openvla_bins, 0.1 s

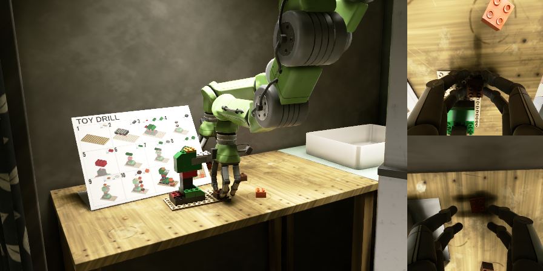R 26 84 1464, -4 95 30, 89 -11 45, 57, tips 19 -40 147, 18 33 147, -18 32 147, -18 -33 147. L 65 170 1149, -3 99 16, 38 16 -91, 21, tips 18 19 146, 18 -19 146, -18 -21 147, -18 21 147. Base. Camera 427, -4 -98 -20

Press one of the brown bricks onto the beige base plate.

128 128 128 128 128 128 102 128 123 127 128 128 127 128 127 127 128 127 127 128 131 129 128 128 128 44 128 128 128 128 128 128 128 128 128 128 128 128 128 128 128
